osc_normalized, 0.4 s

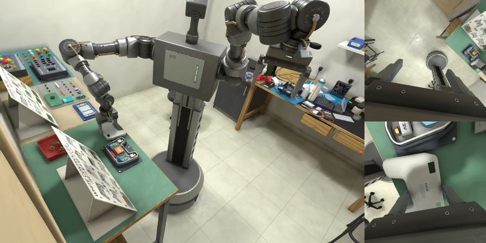R 380 -322 39, 1 0 -100, 89 -45 0, 78. L 481 411 617, 0 0 -100, 0 -100 0, 110. Camera 1126 328 914, -74 -21 -63, -37 92 12

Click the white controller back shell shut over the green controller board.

[0.257, 0.328, 0.245, 0.000, 0.000, 0.000, -0.23, 0.000, 0.000, 0.000, 0.000, 0.000, 0.000, -1.00]
